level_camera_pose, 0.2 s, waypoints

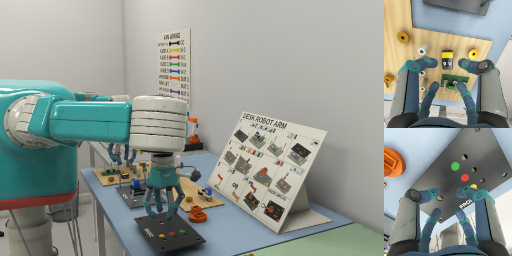R -75 391 885, 0 100 1, -89 1 -46, 41, tips 0 -27 123, 27 0 123, 0 27 123, -27 0 123. L -268 377 1342, 0 100 1, -18 1 -98, 50, tips 0 31 123, 32 0 123, 0 -31 123, -31 0 123. Base. Camera 450, 0 19 98, 100 1 0
R481598471500600501411501454041t500500500i500500500m500500500r500500500 L433594585500600501482501402050t500500500i500500500m500500500r500500500 B500500500

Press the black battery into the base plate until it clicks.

R483598467500600501410501457041i499500500r500500501 L433594586500600501482501402050m500499500r499500500
